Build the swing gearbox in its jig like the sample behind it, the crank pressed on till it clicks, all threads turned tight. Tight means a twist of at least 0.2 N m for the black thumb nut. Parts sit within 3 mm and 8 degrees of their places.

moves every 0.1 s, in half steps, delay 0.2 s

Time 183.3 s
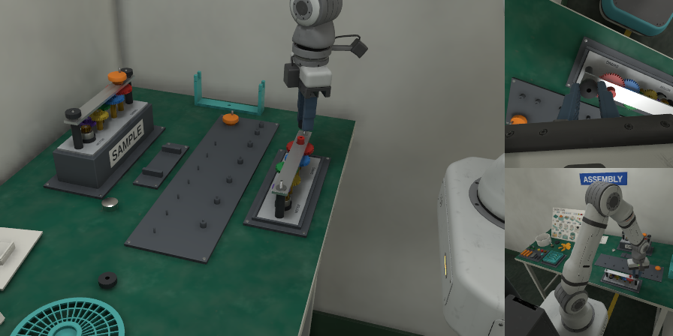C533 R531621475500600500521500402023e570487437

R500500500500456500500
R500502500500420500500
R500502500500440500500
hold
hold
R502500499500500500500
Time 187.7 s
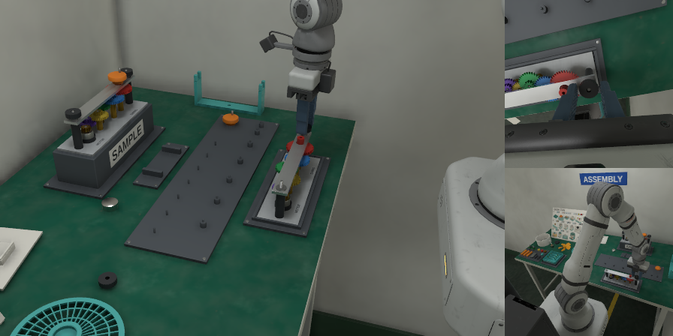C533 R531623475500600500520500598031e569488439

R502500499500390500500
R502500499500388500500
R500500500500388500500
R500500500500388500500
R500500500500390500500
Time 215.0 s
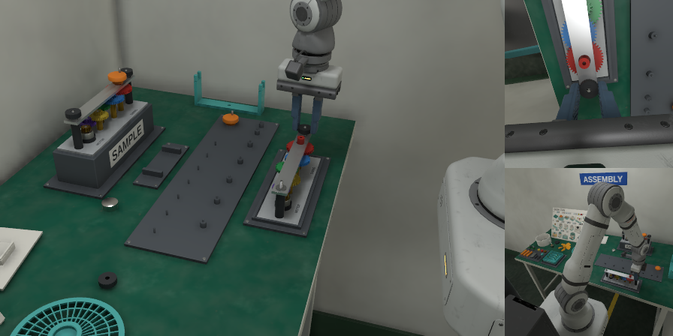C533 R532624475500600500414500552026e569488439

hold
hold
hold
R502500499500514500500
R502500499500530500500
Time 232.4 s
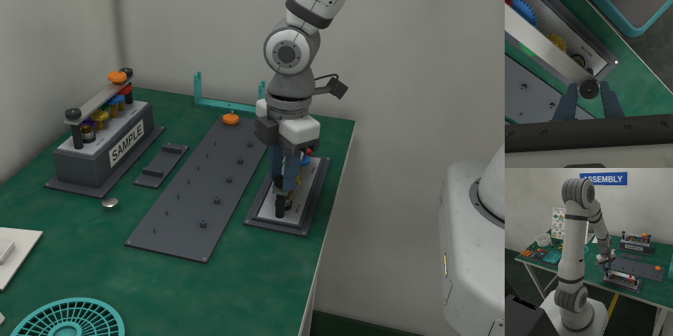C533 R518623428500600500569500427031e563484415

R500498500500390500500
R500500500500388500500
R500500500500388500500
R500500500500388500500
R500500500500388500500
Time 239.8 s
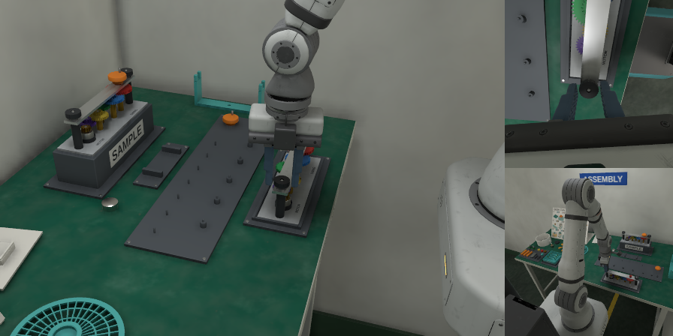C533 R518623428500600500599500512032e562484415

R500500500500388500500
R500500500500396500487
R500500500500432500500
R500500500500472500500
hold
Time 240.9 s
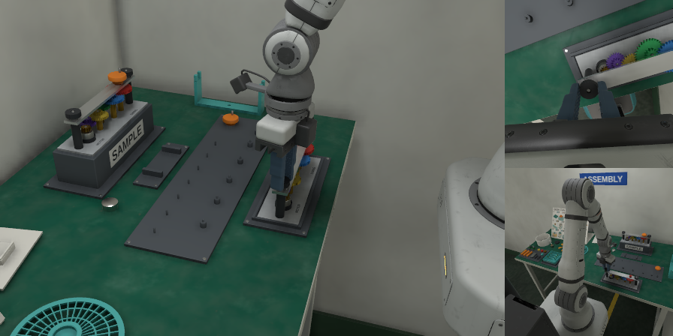C533 R518624428500600500549500587024e563484415

R500498500500504500500
R500500500500538500500
R500500500500580500500
R500500500500604500500
R500500500500610500500
R500500500500612500500
R500500500500612500500
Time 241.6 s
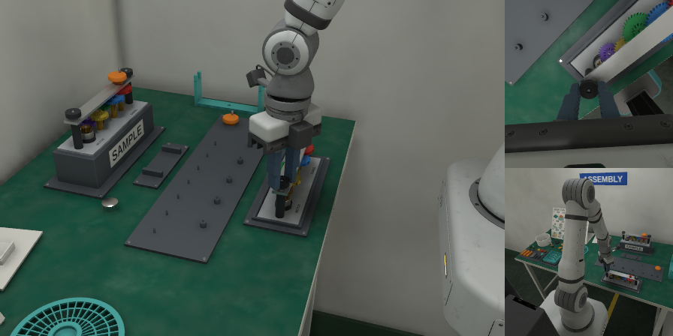C533 R518624428500600500590500544024e562484415

R500500500500612500500
R500500500500612500500
R500500500501612502500
R500500500501610502500
R500500500500610500500
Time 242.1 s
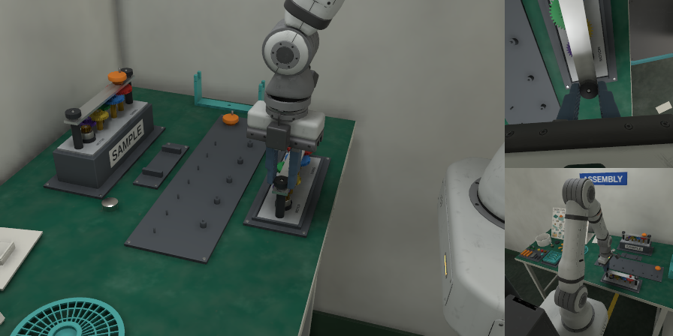C533 R518624428500600500583500445024e562484415

R500500500500612500500
R500500500500612500500
R500500500500612500500
R500500500500612500500
R500500500500610500500
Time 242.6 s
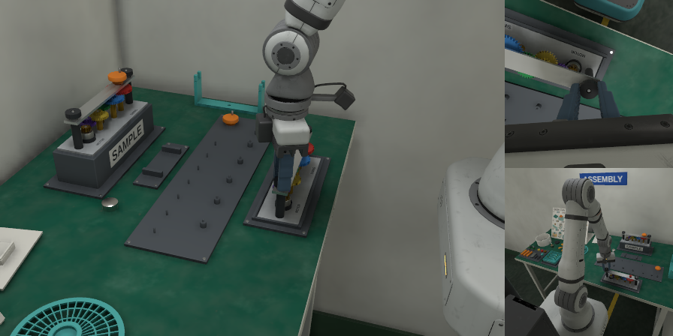C533 R518624428500600500495500400024e562484415

R500500500500610500500
R500500500500612500500
R500500500500612500500
R500500500501612502500
R500500500501612502500
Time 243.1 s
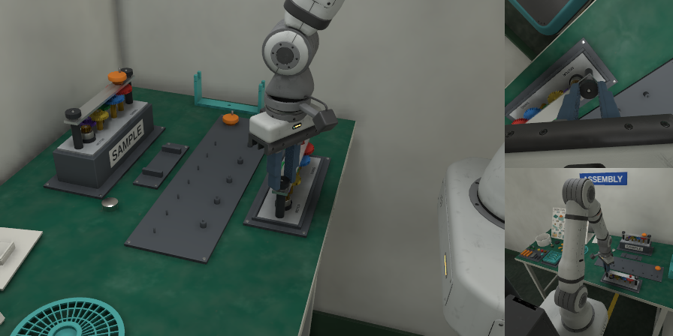C533 R518624428500600500412500453024e562484415

R500500500500610500500
R500500500500610500500
R500500500500612500500
R502500499500612500500
R502500499500612500500
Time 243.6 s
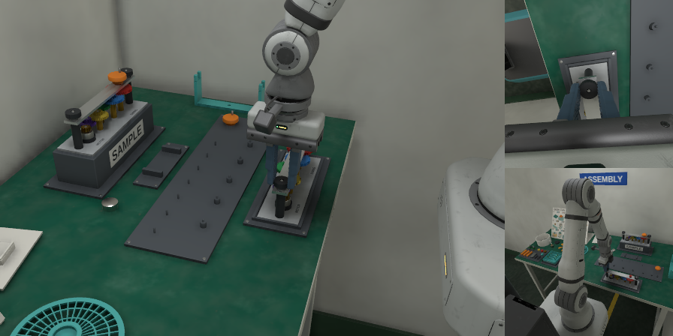C533 R518624428500600500414500552024e562484415

R500500500500612500500
R500500500500608500510
R500500500500576500508
R500500500500534500500
hold
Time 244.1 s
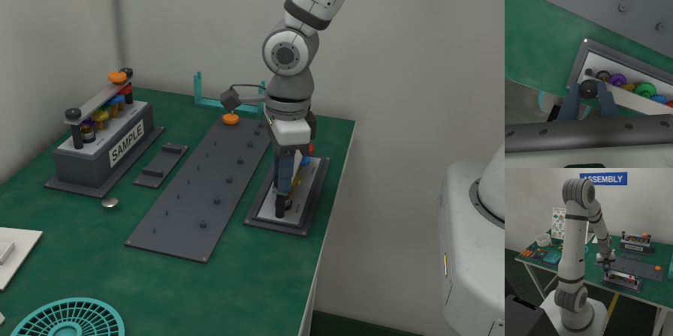C533 R518624428500600500502500600031e562485415

hold
hold
hold
R500498500500454500500
R500498500500408500500
R500500500500390500500
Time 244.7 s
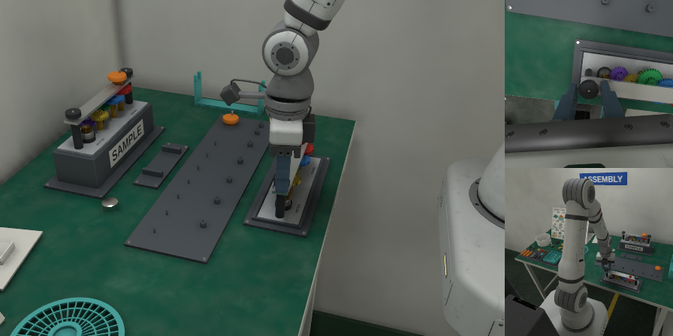C533 R518624428500600500492500600032e562484415

R500500500500390500500
R500500500500388500500
R501500502500388500500
R503500500500388500500
R500500500500390500500
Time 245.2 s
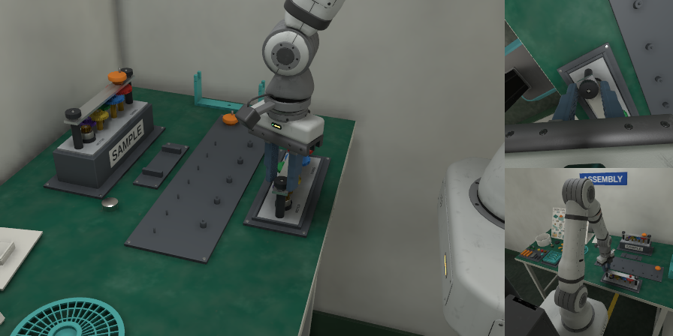C533 R518624428500600500406500535032e562484415

R500498500499390498500
R500500500499388498500
R500500500500388500500
R500500500500388500500
R500498500500388500500
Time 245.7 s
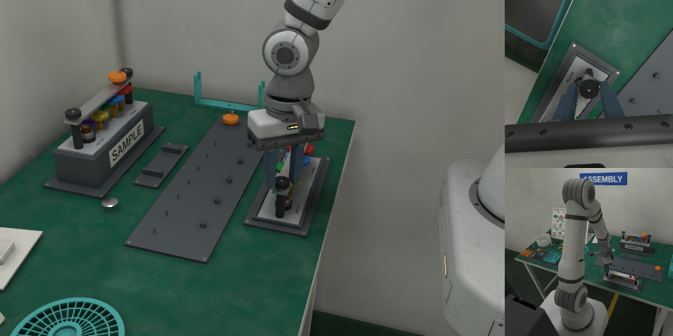C533 R518624428500600500416500446032e562484415

R500500500500390500500
R500500500500390500500
R502500499500388500500
R500500500500388500500
R500500500500388500500
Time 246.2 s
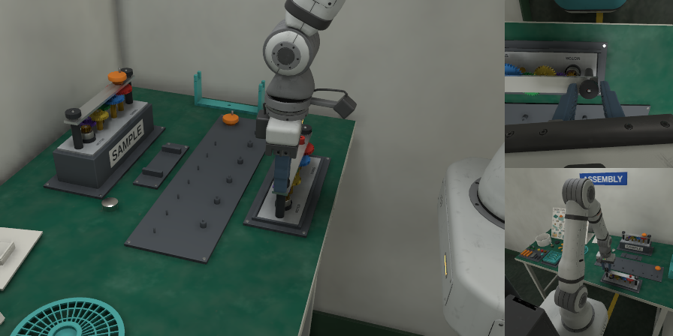C533 R518624428500600500504500400032e562484415

R500500500500388500500
R500498500500390500500
R500498500500390500500
R500500500500388500500
R500500500500388500500
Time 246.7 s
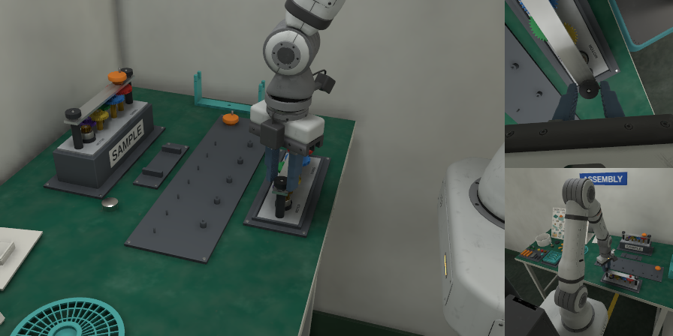C533 R518624428500600500588500452032e562484415

R500500500500388500500
R500500500500388500500
R500500500500390500500
R500500500500390500500
R500500500500396500487
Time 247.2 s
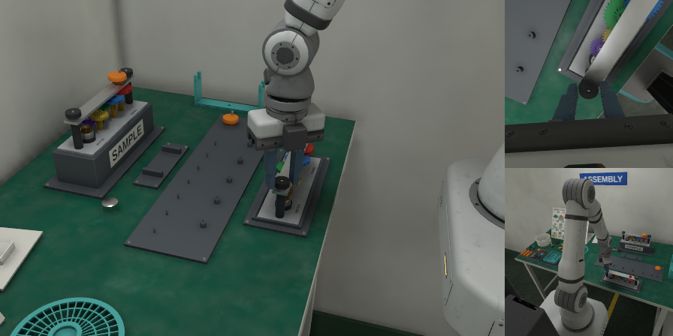C533 R518624428500600500580500560032e562485415

R500500500500432500500
R500498500500472500500
hold
hold
hold
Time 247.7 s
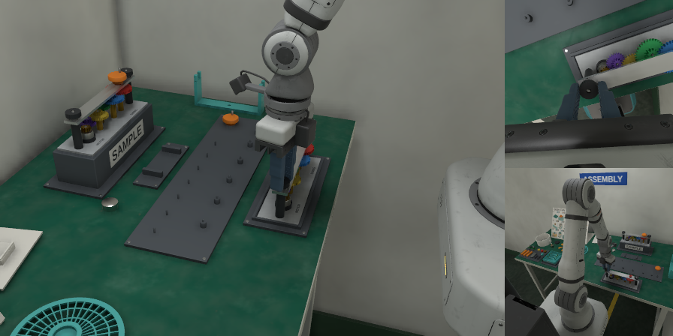C533 R518624428500600500549500587025e562485415

R500498500500500500493
R500498500500500500504
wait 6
R503498500500546500500
R503498500500592500500
R500498500500610500500
R500498500500612500500
R500498500500612500500
R500498500501610502500
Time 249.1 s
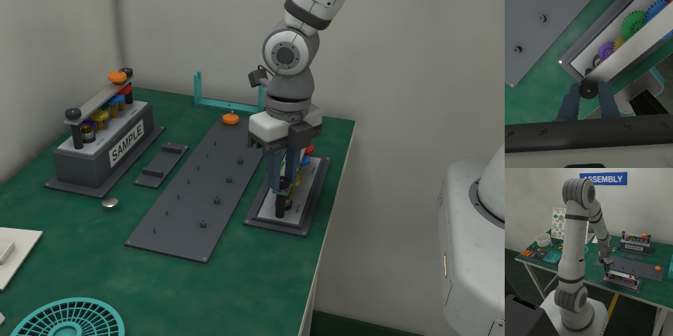C533 R518624428500600500591500541025e562485415

R500498500501610502500
R502498499500612500500
R502498499500612500500
R500498500500612500500
R500498500500612500500
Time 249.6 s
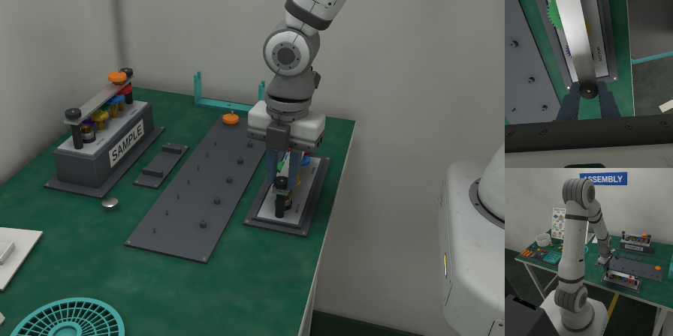C533 R518624428500600500582500442025e562484415

R500498500500612500500
R500498500500612500500
R500498500500612500500
R500498500500612500500
R500498500500610500500
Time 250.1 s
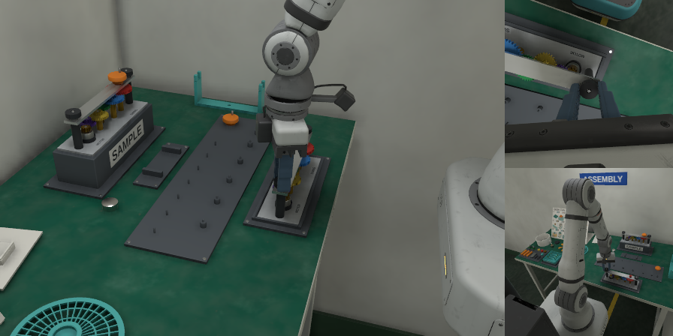C533 R518624428500600500491500400025e562485415

R501498502500610500500
R501498502500612500500
R502498499502612499500
R502498499502612499500
R500498500500612500500
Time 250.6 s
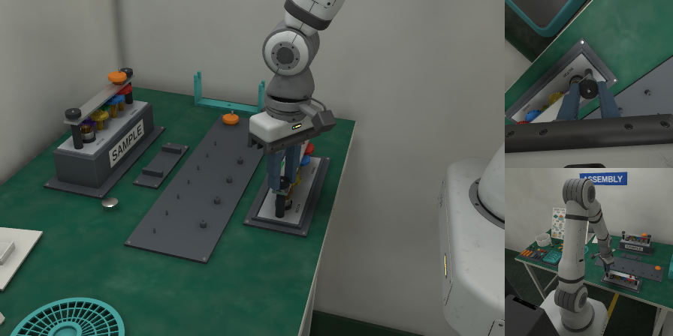C533 R518624428500600500410500457025e562485415

R500498500500612500500
R500498500500612500500
R500498500500612500500
R502498499500610500500
R502498499500610500500
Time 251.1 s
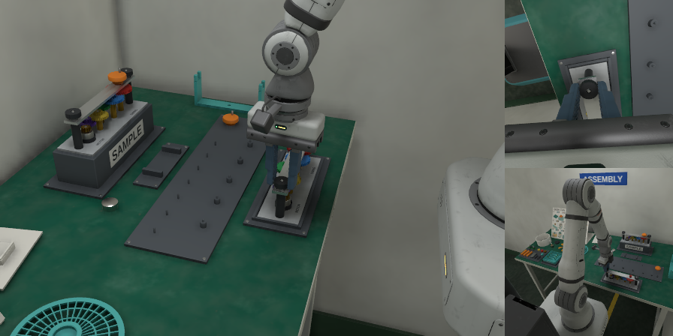C533 R518624428500600500417500556025e562485415

R500498500502612499500
R500498500502606499510
R500498500500568500507
R500498500501526502500
R503498500501506502500
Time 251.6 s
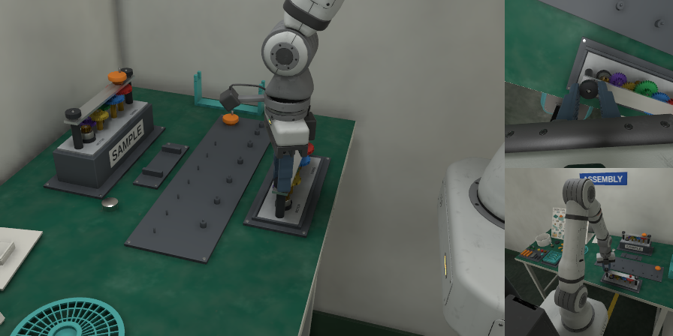C533 R518624428500600500500500600029e562485415

R502500499
R500500500
hold
hold
hold
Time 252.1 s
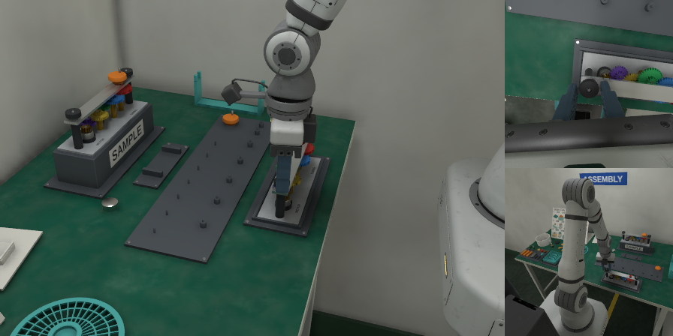C533 R518624428500600500506500600032e562484415

R500500500499456498500
R500500500499414498500
R500500500500398500500
R500498500500396500500
R500498500500396500500
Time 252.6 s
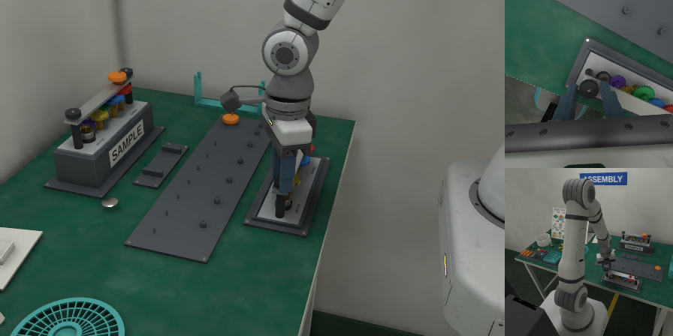C533 R518624428500600500457500590032e562485415

R500500500500396500500
R500500500500396500500
R500500500500396500500
R501500502500396500500
R501500502500396500500
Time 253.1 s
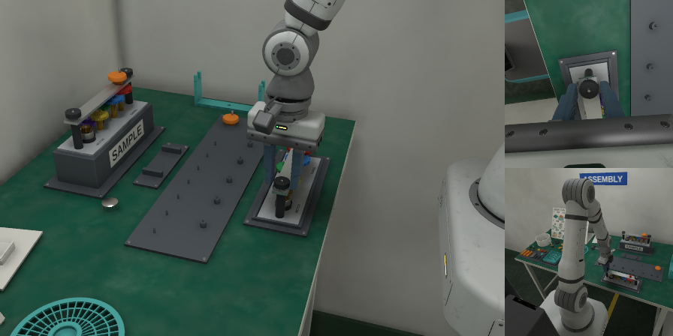C533 R518624428500600500400500506032e562484415

R500500500500396500500
R500500500499396498500
R502500499499396498500
R500498500500396500500
R500498500500396500500
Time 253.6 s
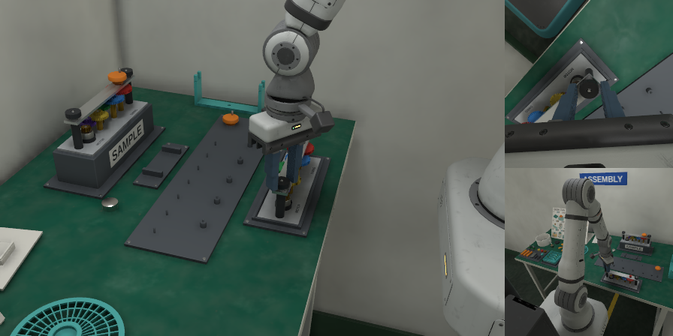C533 R518624428500600500432500427032e562485415

R500500500500396500500
R500500500500396500500
R500500500500396500500
R500500500500396500500
R500500500500398500500
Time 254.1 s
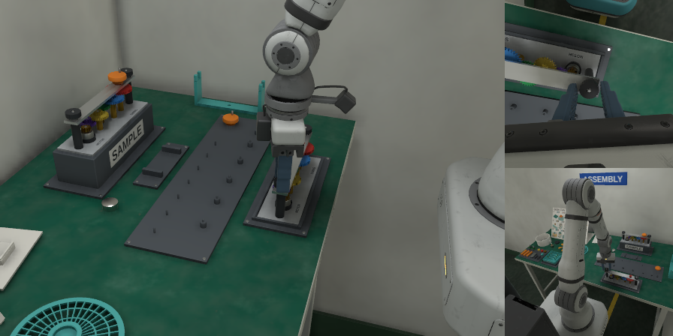C533 R518624428500600500521500402032e562484415

R500500500500398500500
R502498499500396500500
R500500500500396500500
R500500500500396500500
R500500500500396500500
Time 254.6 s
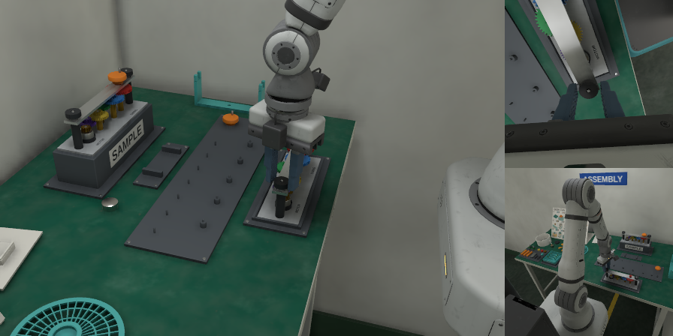C533 R518624428500600500592500462032e562484415

R500498500500396500500
R500500500500396500500
R500500500500402500487
R500500500500436500500
R500498500500474500500
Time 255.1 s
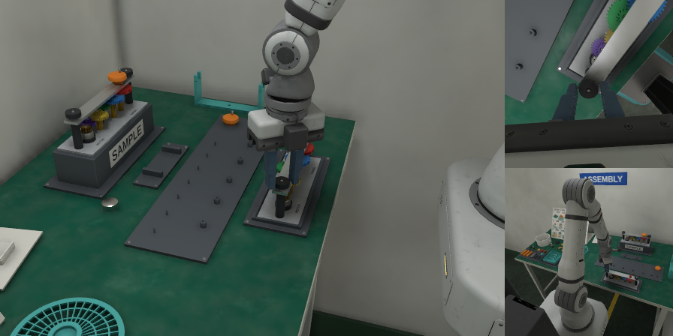C533 R518624428500600500581500558026e562485415

hold
hold
R500500500500500500494
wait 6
R500502500500544500500
R500502500500588500500
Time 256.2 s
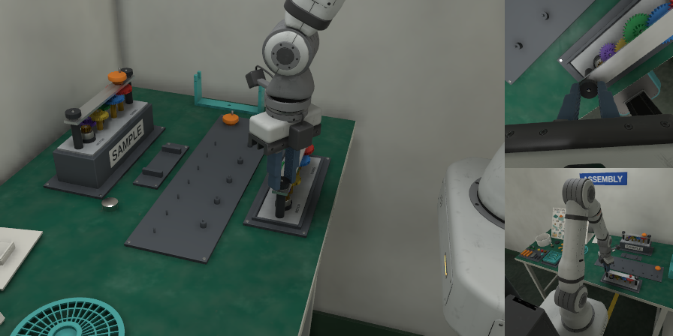C533 R518624428500600500578500563023e562485415

R500502500500604500500
R500502500500604500500
R500502500500604500500
R500502500500606500500
R500502500500606500500
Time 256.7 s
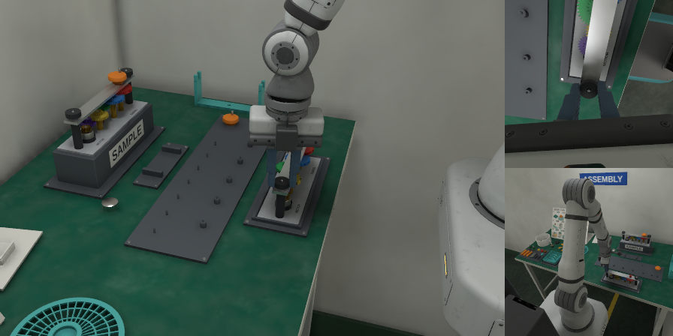C533 R518624428500600500598500479023e562485415

R500502500500606500500
R500502500500604500500
R500502500500604500500
R500502500500606500500
R500502500502606499500
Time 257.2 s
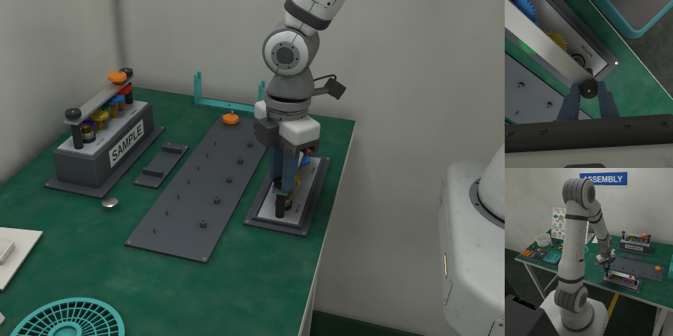C533 R518624428500600500529500404023e562485415

R500502500502606499500
R500502500500604500500
R500502500501604502500
R500502500501606502500
R500502500500606500500
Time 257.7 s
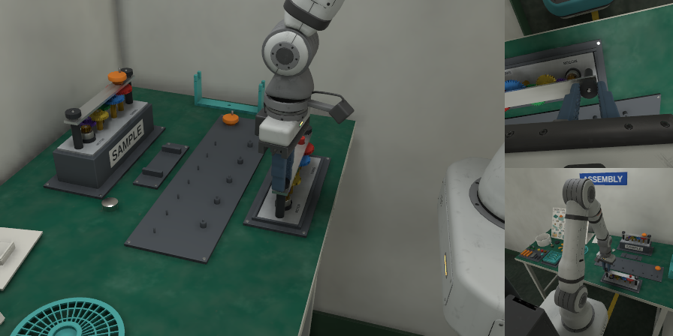C533 R518624428500600500446500416023e562485415

R500502500500604500500
R500502500500604500500
R500502500500606500500
R500502500500606500500
R500502500500604500500
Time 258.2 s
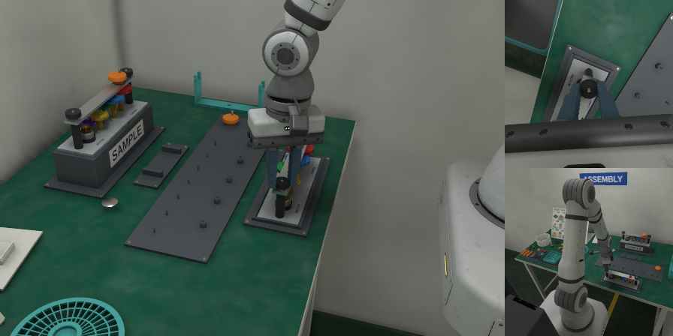C533 R518624428500600500400500498023e562485415

R500502500500604500500
R500502500500606500500
R500502500500606500500
R500502500500602500500
R500500500500470500500
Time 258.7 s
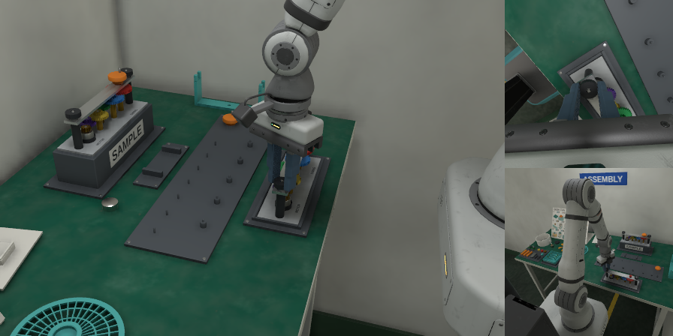C533 R518624428500600500441500581024e562485415

hold
hold
hold
hold
R500500500500498500510
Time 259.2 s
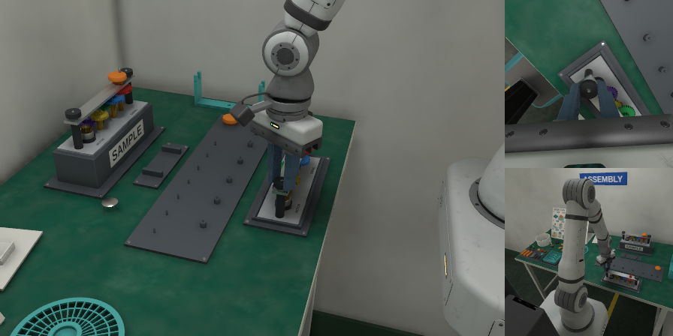C533 R518624428500600500431500573023e562485415

R500500500500498500508
hold
hold
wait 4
R500484500500498500500
R498470507500496500500
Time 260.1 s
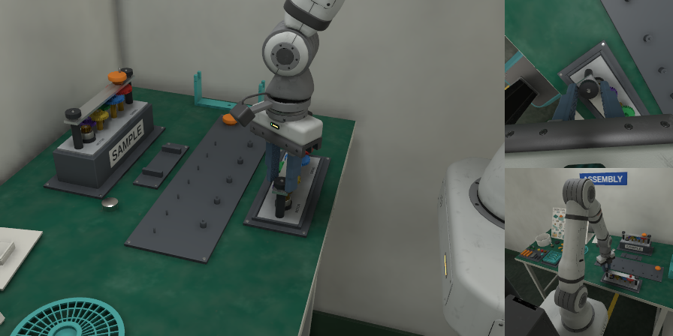C533 R518624428500600500431500572031e562485415

R489468534500492500500
R482478563500486500517
R477492583500484500500
R475502590500484500500
R474508593500484500500
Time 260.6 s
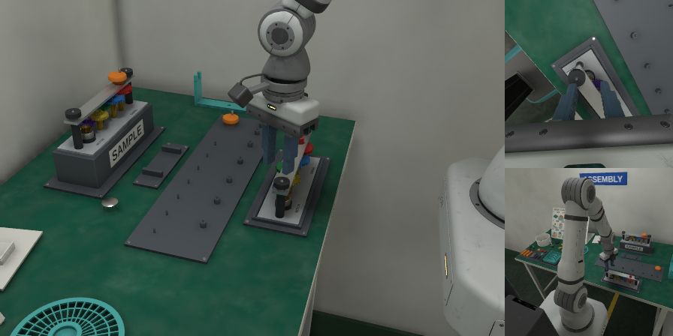C533 R515618437500600500425500566036e565484419

R474512593502484499500
R473512591502484499500
R473510591500484500500
R473510591501484502500
R474510593501484502500
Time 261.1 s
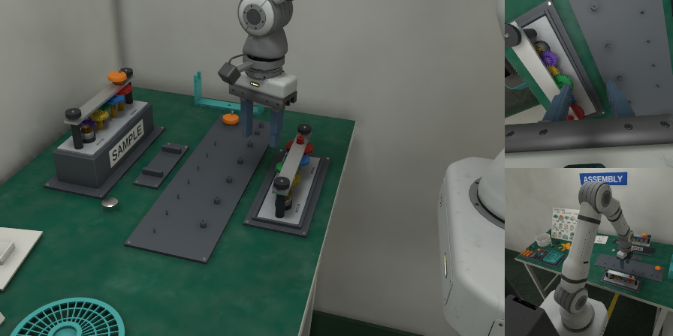C533 R508620462501600499416501554048e558491433

R473510591501484502500
R473510591500484500500
R473512591502484499500
R473512591503484500500
R475512590501484502500
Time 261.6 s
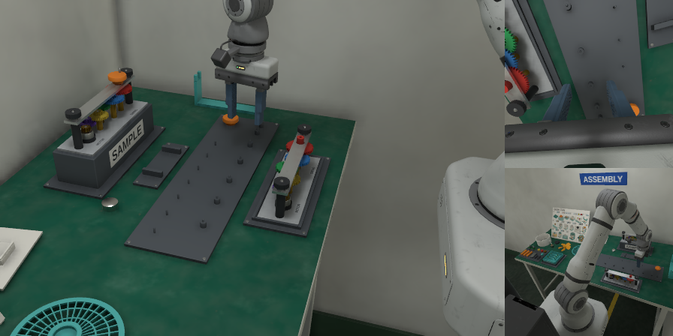C533 R501623487500600499409501541048e553502447

R476512588500484500500
R479518579500484500500
R481524562501486502500
R489526534501490502500
R498524510
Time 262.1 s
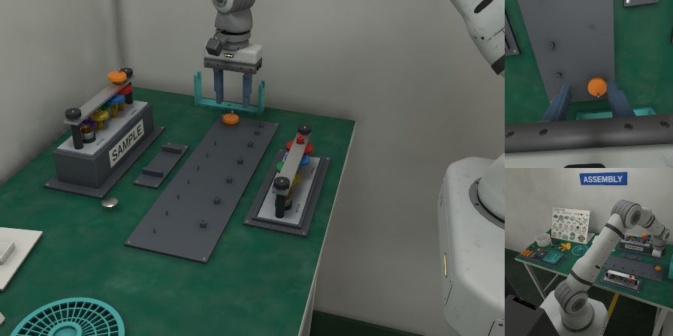C533 R495627509500600499404500527048e548515459

R500516500
R500508500
hold
hold
hold
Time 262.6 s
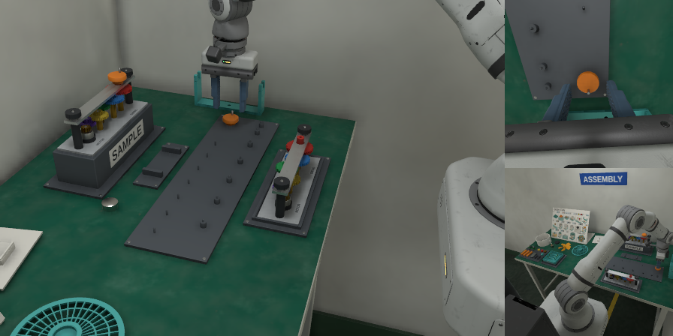C533 R494632512500600500403500524048e547518461

R500510500500504500500
R503522500500506500500
R504528502500506500500
R503526503
R501518502500502500500
R500510500
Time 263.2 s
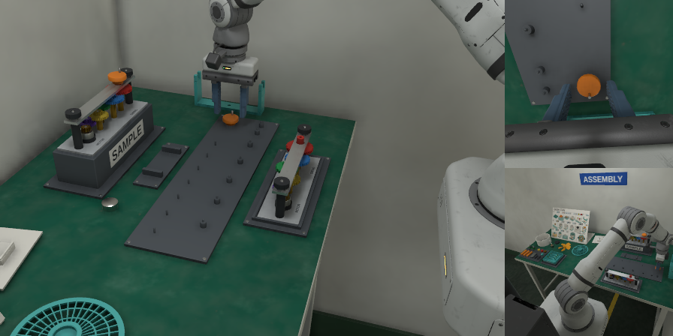C533 R494636513500600500404500527048e546521462

R500504500
hold
R500500500500500500474
hold
hold
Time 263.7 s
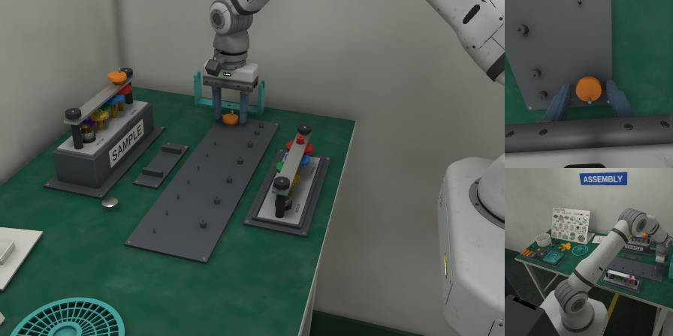C533 R494639513500600500404500528048e546522463

hold
hold
hold
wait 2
R502484499
R505468493498500501500
